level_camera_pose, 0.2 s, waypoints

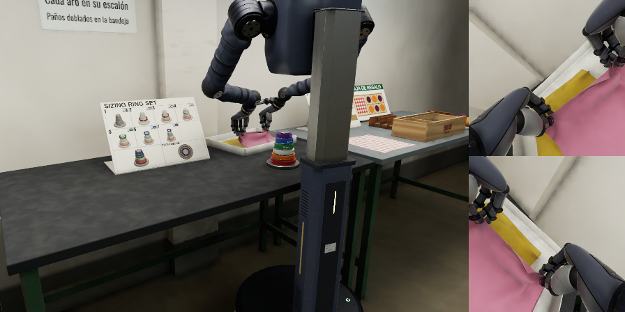R 172 387 1866, -1 100 0, -78 -1 62, 0, tips 14 36 125, 22 50 126, 3 51 126, -13 47 122, -28 49 109. L 41 388 1740, -1 100 1, 58 1 -81, 0, tips 17 -44 123, 22 -57 126, 4 -53 125, -13 -48 122, -28 -50 109. Base. Camera 453, 0 28 96, 100 -1 0
R543597717499600500422499562000t500500500i500500500m500500500r500500500l500500500 L510597685499600501558501419000t500500500i500500500m500500500r500500500l500500500 B500500500

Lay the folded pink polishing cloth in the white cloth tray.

R540603720500600501422499562000t503522492i497486494m501492496r500501500 L507603688500600500558500419000t501486494i498514495m500505498
